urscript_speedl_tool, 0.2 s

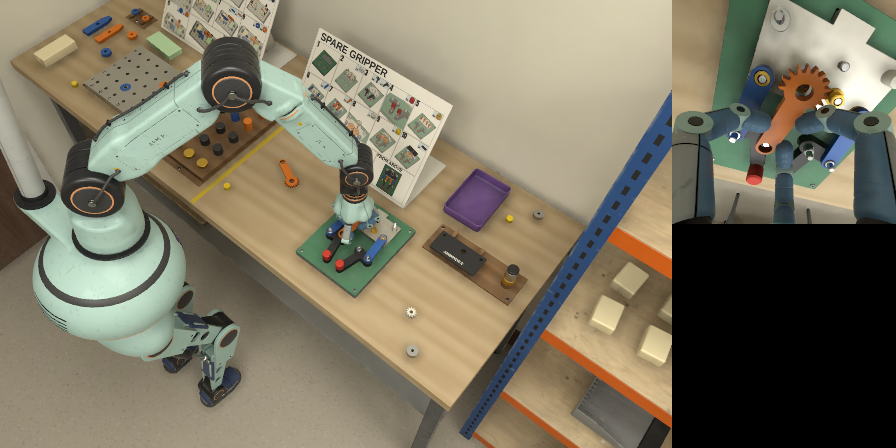R 46 1283 832, -1 100 0, 68 0 -74, 26, tips 0 -22 132, 17 10 132, -17 10 132. Base. Camera 1322, 0 83 55, 100 0 0

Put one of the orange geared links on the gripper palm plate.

speedl(in_tool([-0.003, 0.005, 0.014, 0.00, -0.09, 0.04]), a=5)
rq_move(236)
set_thumb([0.000, 0.000, 0.000])
set_index([0.000, 0.000, 0.000])
set_middle([0.000, 0.000, 0.000])
set_base([0.000, 0.000, 0.00])
